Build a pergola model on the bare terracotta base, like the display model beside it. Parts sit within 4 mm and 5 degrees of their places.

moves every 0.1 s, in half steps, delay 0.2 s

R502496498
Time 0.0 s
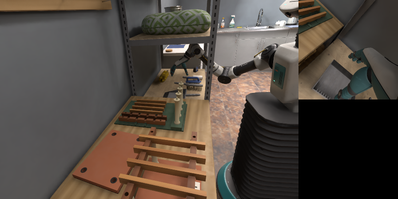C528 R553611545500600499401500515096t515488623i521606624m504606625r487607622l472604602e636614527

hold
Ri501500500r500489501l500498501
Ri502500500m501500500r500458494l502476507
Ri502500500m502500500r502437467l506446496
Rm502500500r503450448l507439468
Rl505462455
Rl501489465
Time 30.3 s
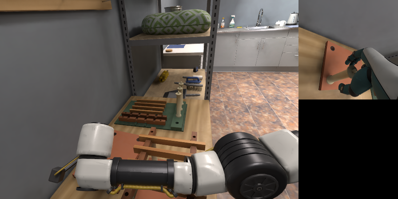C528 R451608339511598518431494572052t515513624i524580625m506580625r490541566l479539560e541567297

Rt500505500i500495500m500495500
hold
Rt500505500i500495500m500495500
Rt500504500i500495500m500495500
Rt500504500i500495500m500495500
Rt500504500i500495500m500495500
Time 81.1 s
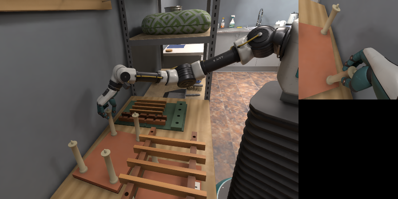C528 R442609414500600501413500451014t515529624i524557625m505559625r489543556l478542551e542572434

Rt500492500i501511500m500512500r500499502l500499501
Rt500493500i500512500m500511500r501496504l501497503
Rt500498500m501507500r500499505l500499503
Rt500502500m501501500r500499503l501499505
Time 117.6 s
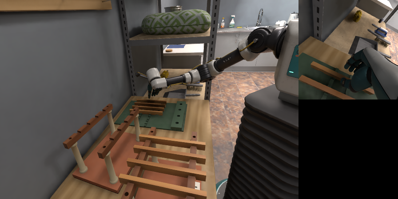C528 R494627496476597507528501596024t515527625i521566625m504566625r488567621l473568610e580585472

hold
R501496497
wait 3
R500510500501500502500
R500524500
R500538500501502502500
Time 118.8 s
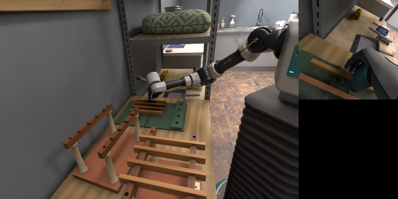C528 R493634497475597507529500596024t515527625i521566625m504566625r488567621l473568610e580589468

hold
hold
Rt500505500i500495500m500495500r500496500l500494500
hold
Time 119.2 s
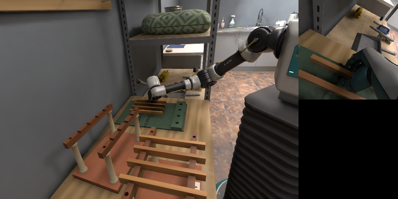C528 R493638496475597508529500596024t515527625i521566625m504566625r488567621l473568610e579591465

Rt500505500i500495500m500494500r500496500l500494500
Rt500505500i500495500m500494500r500496500l500494500
Rt500505500i500495500m500494500r500496500l500494500
Rt499505500i500495500m500494500r500495500l500494500
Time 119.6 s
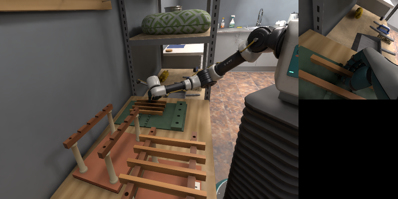C528 R493638496475597508529500596013t516532625i521561625m504560626r488563621l473562610e579591465

Rt500503499i500499500m501498499r500492500l500495500
Rt500507497i500497498m501498498r500493500l500498499
Rt501511496i499496498m501497498r500497500l501498499
Rr500499499
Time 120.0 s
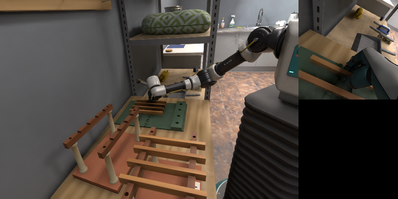C528 R493638497475597508529499596009t515533625i521558626m504557626r488557622l472556610e579591465

Rr500498499l501499500
Rr500499499
hold
hold
R501480497
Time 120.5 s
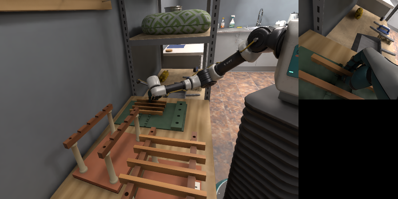C528 R493638497475597508529499596008t515535624i521558625m504558626r487557622l472556610e579591466

R501462497
R499436492
R494422481
R477418455t500506498i500496499m500498499
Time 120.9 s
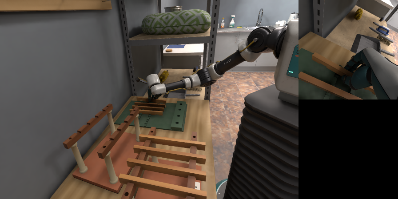C528 R493634496475597508529500596008t516535624i521558625m504557626r487557622l473556610e579590467

R462428429
R451434412500502500500t500507498
R450436410
R450436410t500508498
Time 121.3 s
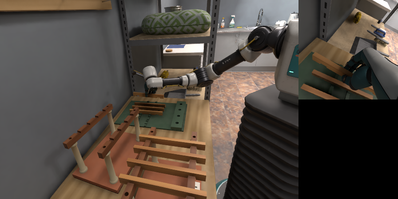C528 R488619487475597508529500596008t516535624i521558626m504557626r487556622l473555609e573588463

R453436413t500509498
R453436413500502500500i500495498m500497499
R453436413
R452434411501502502500
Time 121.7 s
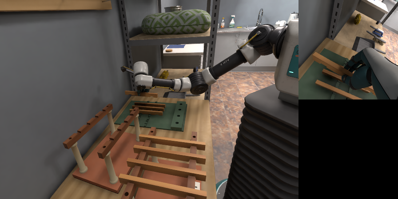C528 R477607469475597508530500595008t516535624i521558626m504557626r487556622l473555609e560587443

R455434413t499506498i500496499m500498499
R457438418499502503500
R460444425
R468454439
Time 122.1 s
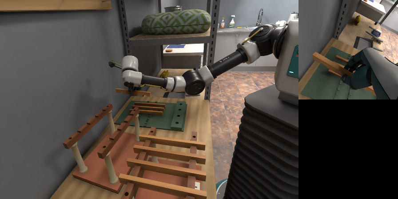C528 R467595452475597509531499595008t516535625i521558625m504557626r487556622l473555609e549578424

R480466456
R490480476
hold
hold
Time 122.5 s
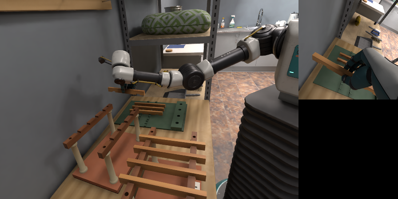C528 R461587441475596508532500595008t516535625i521558626m504557626r487556622l473555609e543565413

R504496500
hold
hold
hold
R506496500
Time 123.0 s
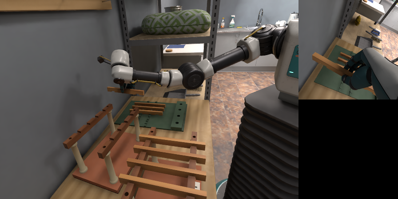C528 R461587440475596508532500595008t516535625i521558626m504557626r487556622l473555609e542564412

hold
hold
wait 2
B504504500
B510512500
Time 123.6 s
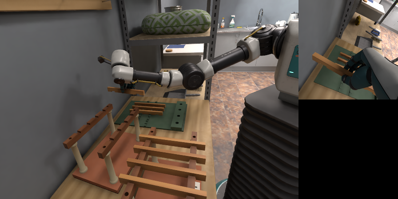C528 R461587440475596508532500595008t516535625i521558626m504557626r487556622l473555609e542564412

B518522500
B526531500
R502496488502500499500 B533538500
R500498494 B538544500
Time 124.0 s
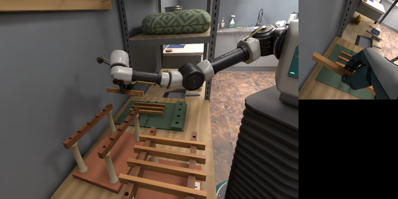C528 R460587436475596508532501595008t516535625i521558626m504557626r487556622l473555609e541564406

B541549500
B544552500
B546554500
B545553500
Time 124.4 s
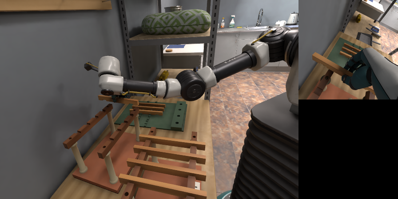C528 R454587413475596508532500595008t516535625i521558626m504557626r487556622l473555609e535564384

B543551500
B541548500
B536542500
B531536500
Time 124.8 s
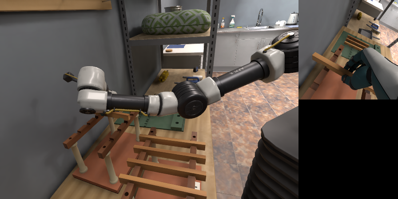C528 R446587385475596508532500595008t516535625i521558626m504557626r487556622l473555609e528564357

B524528500
B517520500
B509511500
hold
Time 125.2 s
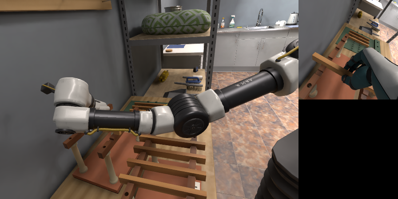C528 R441587366475596509532500595008t516535625i521558626m504557626r487556622l473555609e523564338

hold
hold
hold
hold
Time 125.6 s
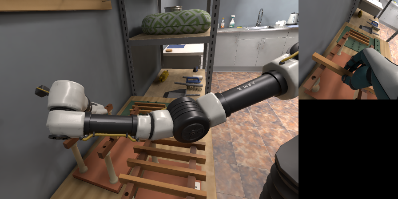C528 R440587363475596508532500595008t516535625i521558626m504557626r487556622l473555609e522565334

hold
hold
hold
hold
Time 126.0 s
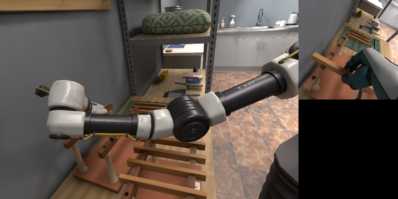C528 R440587362475596508532500595008t516535625i521558626m504557626r487556622l473555609e522564334

R502496499
R501500497
R499502498502498499500
R500506500
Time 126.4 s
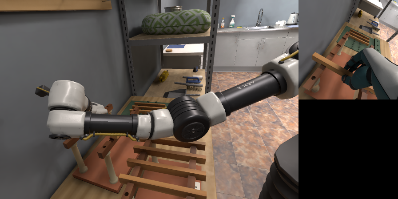C528 R440587363475596508532500595008t516535625i521558626m504557626r487556622l473555609e522564334

R500506500502498499500
R502508499502498499500
R502508499
R504508498502500499500r500498499
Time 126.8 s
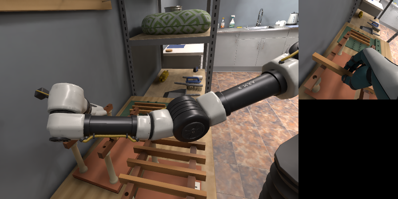C528 R439589363476597509531499595008t516535625i521558626m504557626r487556622l473555609e521564333

R504506498
R504506498
R504506498
R504506498
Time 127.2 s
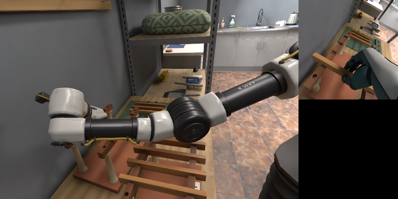C528 R439591363476597510530498595008t516534625i521558626m504557626r487556621l473555609e522564333

R504506498
R504506500
R504506500
R504504500
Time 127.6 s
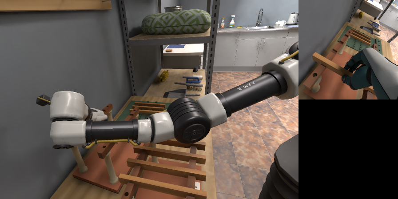C528 R439593363476597510530498595008t516534625i521558626m504557626r487556621l473555609e522565333

R504504498
R504502498
hold
Rr501499500
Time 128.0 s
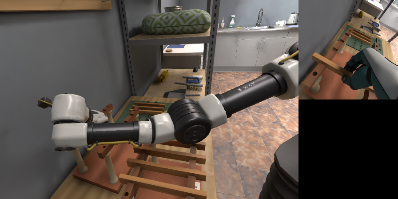C528 R439595363476597510530498595008t516534625i521558625m504557626r487556621l473555609e522566333

Rt500508498i500495498
Rt500509497
Rt500504499i500498500m500499500
Rt499500500i500500501m500500501r499500500
Rt500498500i500502500m500502500r499502500l500502500
Rt500496500i500504500m500504500r500504500l500505500
Rt500494499i500507499m500508499r500508500l500511500
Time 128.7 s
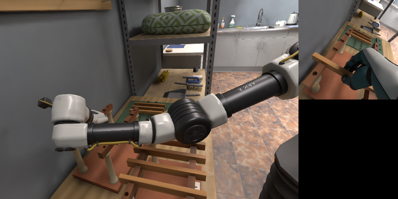C528 R439595363476597510530498595010t516534625i521559626m504558626r488556621l473555609e522566333

Rt500496500i500505500m500506500r500507500
Rt499498500r500505500l500507500
hold
hold
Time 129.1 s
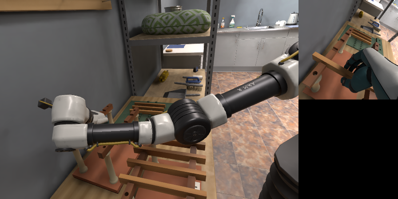C528 R439596363476597510530498595021t516528624i521565626m504565626r487564621l473565609e522566333

hold
R504486498t500499500i500501500m500501500r500501500l500501500
R504476498
R504462500r500501500
R504456500498500501500
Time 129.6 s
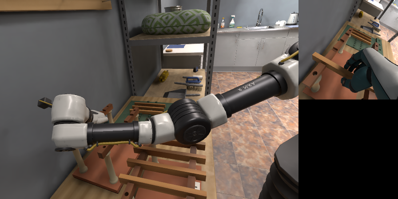C528 R439595363476597510530498595022t515528624i521566626m504566626r488566621l473568609e522566333

R504456500496500502500
R504464500
R504476500498500501500
hold
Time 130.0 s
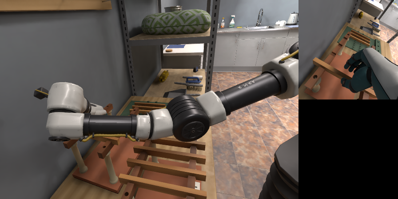C528 R439587363476597508530499595023t515528624i521566626m504566626r488566621l473568609e521563333

hold
hold
B499497496
B494490486
B489481473
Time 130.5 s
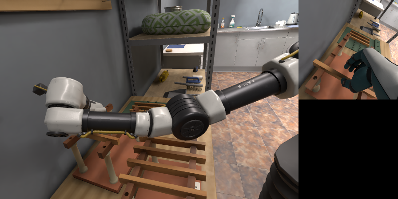C528 R439585363476597508530500595023t515528624i521566626m504566626r488566621l473568609e521562334

B485475465
B485474464
B488479472
B494489485
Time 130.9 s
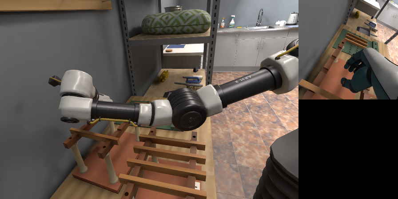C528 R444585381476597510536500593023t515527624i521566626m504566626r488566621l473568609e524562348

hold
hold
hold
hold
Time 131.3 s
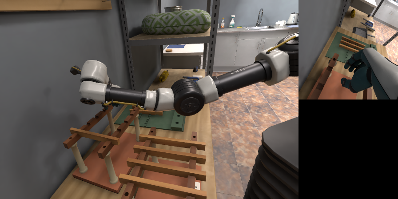C528 R450586398476597510541501591024t515527624i521566626m504566626r488566621l473568609e527562359

hold
hold
hold
hold
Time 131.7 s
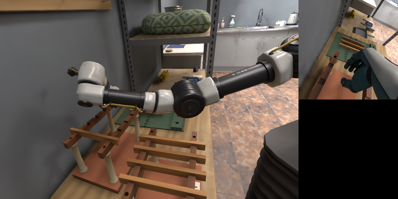C528 R449586397477597511541500591024t515527624i521566626m504566626r488566621l473568609e527562359

hold
hold
R512504518
R521514538501498502500
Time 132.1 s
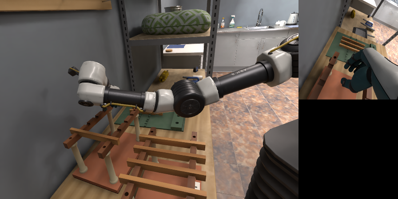C528 R449586397477597511541500591024t515527624i521566626m504566626r488566621l473568609e527562358

R533526564
R540532576502496503500
R545536585502496503500
R546538587502496503500
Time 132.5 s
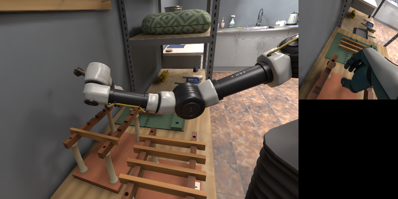C528 R452589403476596511540500592024t515527624i521566626m504566626r488566621l473568609e529568364

R545536589500496504500
R545536589502496503500
R545536589502496503500
R547538588502496503500
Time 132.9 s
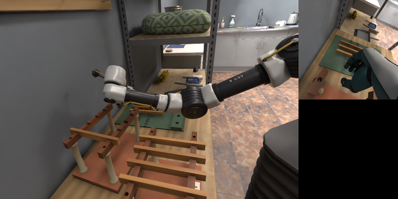C528 R460597421473596511538500593024t515527624i521566626m504566626r488566621l473568609e538579380

R545538589
R544538588502498503500
R544536588502496503500
R547536588502496503500
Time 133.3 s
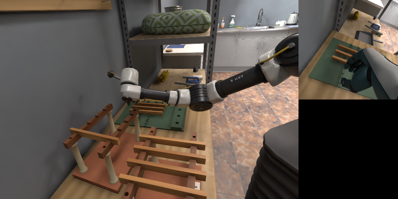C528 R469605439471595511535500594024t515527624i521566626m504566626r488566621l473568609e551583397

R545536589500496504500
R545538589500496504500
R545538589502496503500
R547536588502496503500
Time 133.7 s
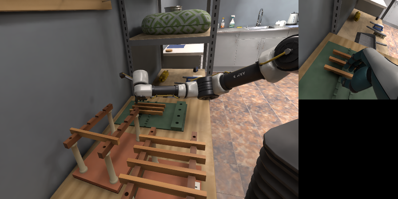C528 R477613457468594511533500594024t515527624i521566626m504566626r488566621l473568609e564580413

R546536587
R541532582502498503500
R534528566502498503500
R527518549
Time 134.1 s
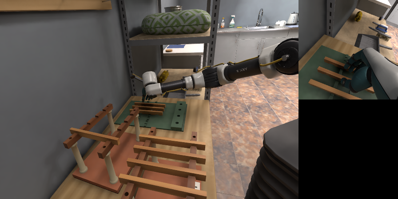C528 R485622475466593511530500595024t515527624i521566626m504566626r488566621l473568609e574572424

R516508525
hold
hold
hold
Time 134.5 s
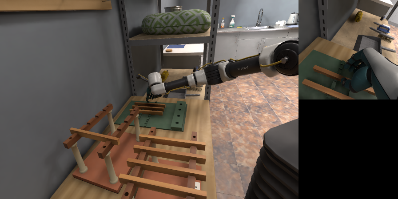C528 R490627486464593511530500596024t515527624i521566626m504566626r488566621l473568609e576570427

hold
hold
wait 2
R502508495500498500500
R502524492
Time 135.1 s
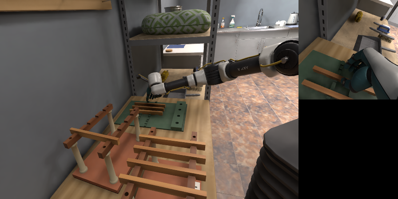C528 R490627486464593511530500596024t515527624i521566626m504566626r488566621l473568609e576570427

R502538492500498500500
R502540495
R501536497
R503528496
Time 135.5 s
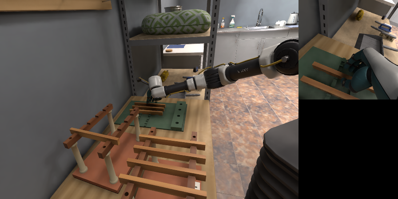C528 R490632485464593510528500596024t515527624i521566626m504566626r488566621l473568609e575574424

R503514496
hold
hold
Rt500505500i500494500m500494500r500495500l500495500
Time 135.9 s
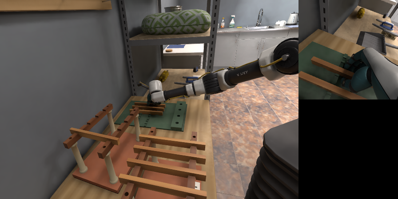C528 R490638485464593511528500596024t515527624i521566626m504566626r488566621l473568609e573579420

hold
Rt500505500i500493499m500494499r500495500l500495500
Rt500505500i500493499m500494499r500495500l500495500
Rt500504500m500494500r500495500l500495500
Rt500499500i499499500m500495500r500495500l500494500
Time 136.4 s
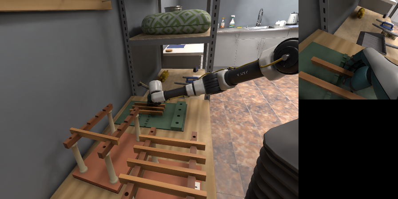C528 R490638485464593511528500596013t515532624i521560626m504560626r488562622l473563609e573579420

Rt500504498i499499499m500500499r500494500l500495500
Rt501510497i499497499m500500498l500499500
Ri500496499m500499498r500497500l500498499
Rr500497499
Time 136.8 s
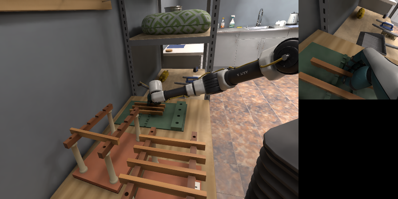C528 R490638486464593511528500596010t515532625i521557625m504557626r487557622l473558610e573579420

Ri500494498m500497499
Rr500496498l500499500
Ri500495498
Rl501499500
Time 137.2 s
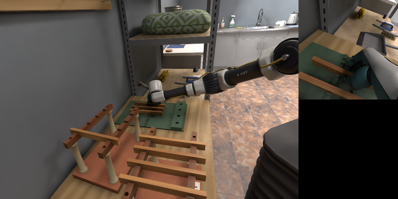C528 R490638486464593511528500596008t515535624i521558626m504558625r487557623l472558609e573579420

R503490494
R503476494
R501452493
R501428493
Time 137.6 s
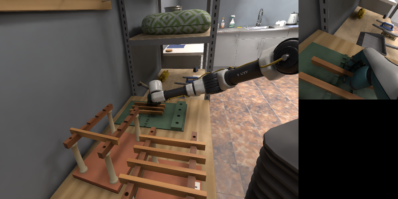C528 R490637486464593511528500596008t515534624i521557625m504557625r487557623l472558610e573579420

R493416474
R484420447t499508498i499496499m500499500r501499500l500499500
R473426423
R468428415
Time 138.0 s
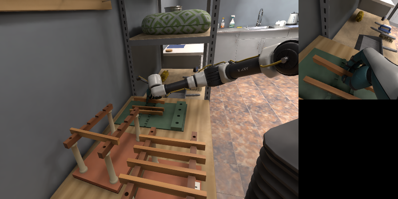C528 R489626484464593511528500596008t516534624i521557625m504557625r487555622l473557610e577570427

R468428415i500495498r500498499l500499500
R468428415498502501500
R468428415
R468430415
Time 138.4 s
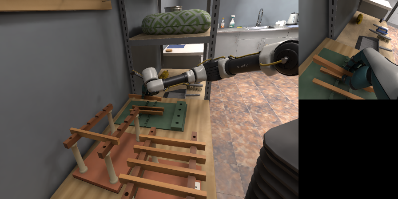C528 R483613468464593511528500596008t515534624i521558625m504557625r488555622l473556610e575566428

R467432413
R466436411
R464440408
R464444408500502500500
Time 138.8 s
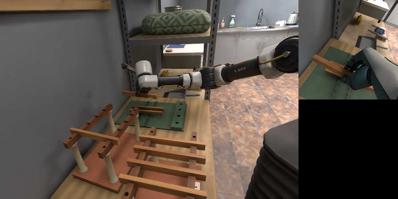C528 R477599452464593511529500596008t515534625i521558625m504557625r487555622l473555610e566574419

R463450406
R462454404t498508497l500499500
R462460402
R462466400
